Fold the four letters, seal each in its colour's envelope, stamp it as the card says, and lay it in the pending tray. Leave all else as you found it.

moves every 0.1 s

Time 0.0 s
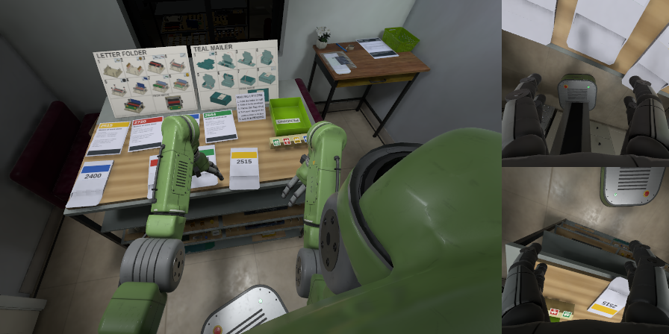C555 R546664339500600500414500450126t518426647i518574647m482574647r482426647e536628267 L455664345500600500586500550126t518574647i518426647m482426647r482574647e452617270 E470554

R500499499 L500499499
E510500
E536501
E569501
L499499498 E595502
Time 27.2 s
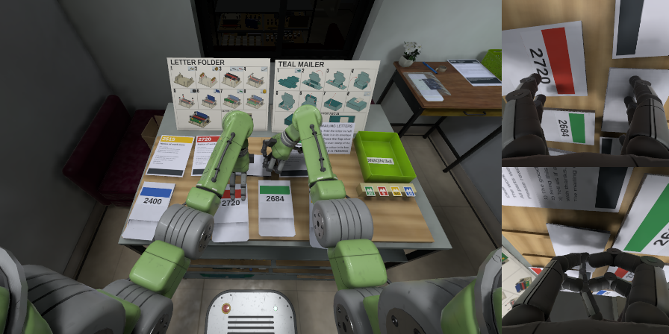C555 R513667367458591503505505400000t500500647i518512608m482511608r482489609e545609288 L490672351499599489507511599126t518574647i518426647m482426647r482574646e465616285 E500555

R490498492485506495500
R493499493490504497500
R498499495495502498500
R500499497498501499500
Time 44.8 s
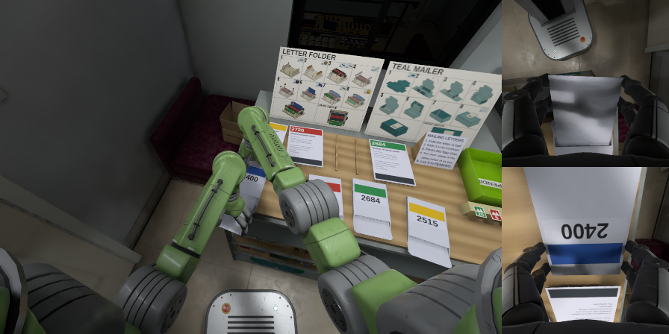C555 R502676367500600500405500531116t519434647i518566647m482565646r482434647e529606294 L482674312494598481407501537099t518558647i518443647m482443647r482555647e455616253 E500555

L505502506502497499500
L507502507503496499500
L507503507504496499500
L507504507505497498500
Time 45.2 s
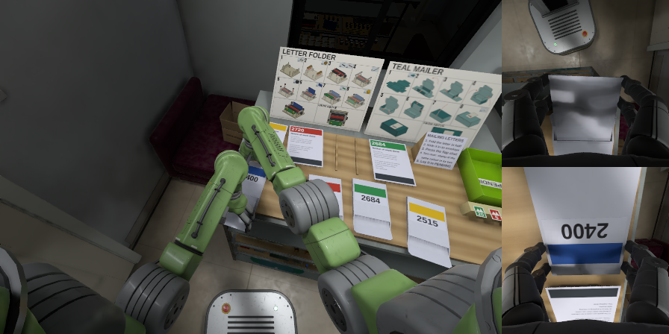C555 R502676367500600500405500531115t519434647i518566647m482565646r482434647e529606294 L484676315496599485405501532099t518558647i518443647m482443647r482555647e456617254 E500555

R501501498500500500500 L505505506506497498500
L504506504507498498500
L502506502507499498500
L501505500506500498500
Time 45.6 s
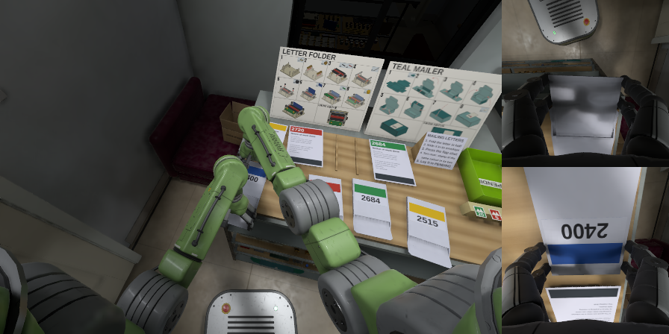C555 R502676366500600500405500531115t519434647i518565647m482565646r482434647e529606294 L486678317499600493404501530099t518558647i518443647m482443647r482555647e455620251 E500555

L501503499
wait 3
L500499499t500498500i500505500m500504500r500495500
Lt500499500i500500501m500500501r500500501
Lt500501500i500499500m500499500r500501500
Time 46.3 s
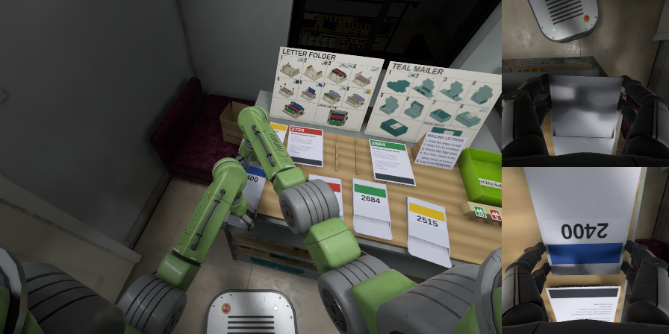C555 R502676367500600500405500531115t519434647i518565647m482565646r482434647e529606294 L486679317500600495405501530101t518558647i518441647m482442647r482556647e454621250 E500555

L500499498t500502500i500499500m500499500r500501500
L498494493t500503500i500498500m500499500r500502500
L495488486500499500500t500503500i500497500m500498500r500502500
L487485480500496502500t500508500i500491500m500491500r500511500
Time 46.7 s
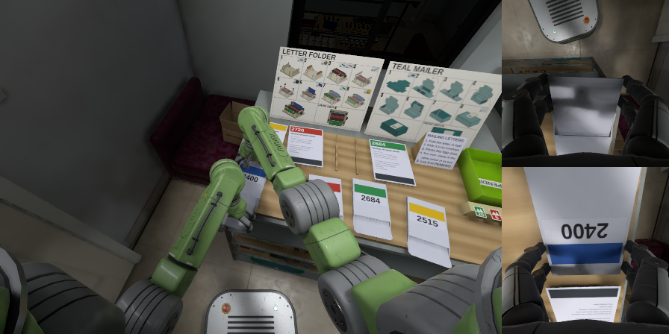C555 R502676366500600500405500531115t519434647i518565647m482565646r482434647e529606294 L484676313500600496404501529108t518562647i518438647m482440647r482559647e453620247 E500555

L480486476499493504500t500510500i500488500m500487500r500515500
L473488474498490506500i500490499m500489499
L469491475498488506500t500506499m500494499
L470496482498489506500r500502500
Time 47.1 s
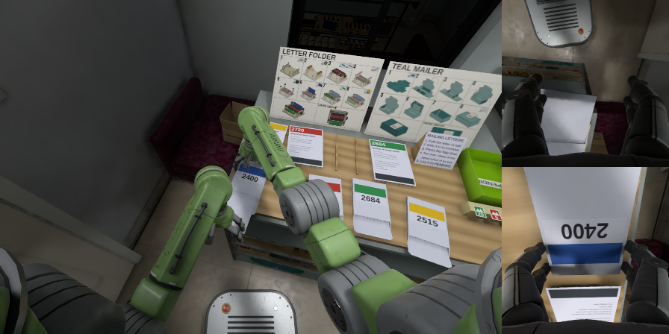C555 R502676367500600500405500531115t519434647i518565647m482565646r482434647e529606294 L473671304493600494401494515126t518572647i518427647m482427647r482574647e449616238 E500555

L474502490499493504500i500499500
L479507498499497502500t500501500
L483509503
L491506506500499501500
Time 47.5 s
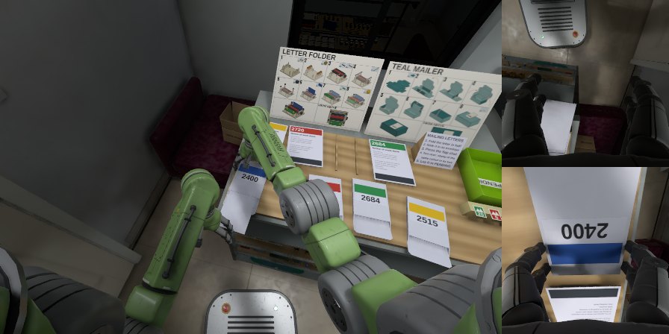C555 R502676367500600500405500531115t519434647i518565647m482565646r482434647e529606295 L464674304491599492401492510126t518574646i518426647m482427646r482574647e448617235 E500555

L500502508
L506500515500498501500
L509500523500496501500
L511500527500495501500m500501501
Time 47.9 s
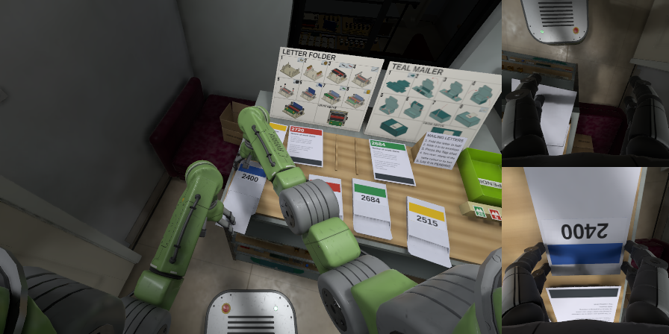C555 R502676367500600500405500531115t519434647i518565647m482565646r482434647e529606295 L467674311491599492401492506126t518574646i518426647m482424646r482574647e450617241 E500555

L511501526500496500500
L507501518500497501500
L503501509501498501500m500504502
L501497502m500505502
